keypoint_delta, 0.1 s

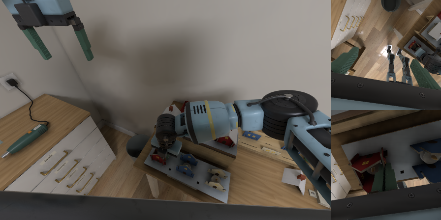R 4 558 255, 0 100 0, 91 0 -42, 2. L -266 153 355, 0 100 1, 100 0 -5, 110. Base. Camera 1414, 0 72 69, 100 0 0

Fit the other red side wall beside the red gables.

R500502499504500498496500502 L500500500 B500500500
